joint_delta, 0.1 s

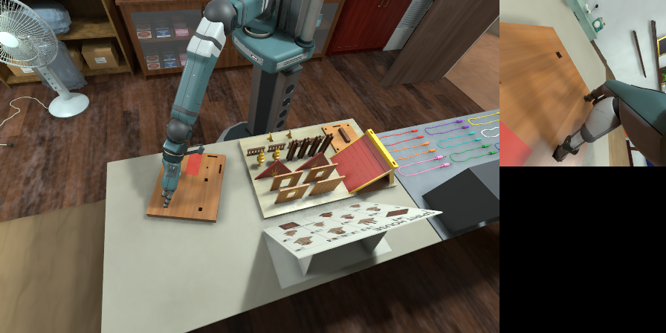R joints -29 73 62 6 -29, 707 355 836, 24 -20 -95, 62 78 0, 72, tips 18 -13 123, 15 103 124, 6 43 74. Torso joints 708. Base. Camera 742 792 1588, -38 -40 -84, -80 59 8

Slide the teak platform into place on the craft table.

R511507496491481499t492502500i499504499m500501501 B500500500
